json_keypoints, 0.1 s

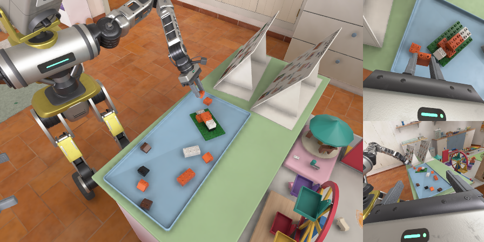R 456 -239 343, 10 98 -17, 99 -10 3, 110. L 333 460 82, 49 19 -85, 37 -93 0, 30. Base. Camera 856 -93 774, -49 42 -76, 65 76 0
{"right": {"points": [443.5, -356.3, 362.4, 391.4, -232.0, 340.7, 520.7, -245.2, 344.4]}, "left": {"points": [273.9, 437.0, 183.6, 342.4, 436.8, 82.0, 323.9, 483.7, 81.9]}, "base": [0.0, 0.0, 0.000]}

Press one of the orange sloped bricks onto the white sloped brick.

{"left": {"points": [287.6, 436.5, 190.6, 352.1, 439.2, 88.9, 348.0, 459.2, 88.9]}}
